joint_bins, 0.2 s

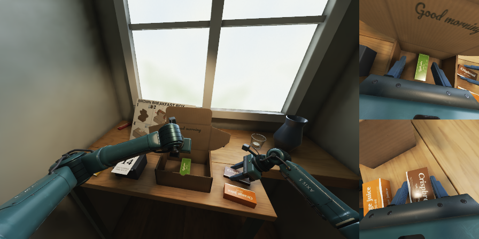R joints 42 35 -38 77 -100 73 -55, 557 -175 928, 18 61 -78, 96 -28 0, 56. L joints 65 29 -65 113 -144 96 69, 524 88 1066, 63 0 -78, 2 -100 1, 65. Torso joints 473. Base. Camera 119 15 1430, 87 15 -46, 17 -99 0

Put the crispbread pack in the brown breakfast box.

129 129 128 130 129 130 130 111 127 130 129 130 127 131 131 152 128 128 128 128
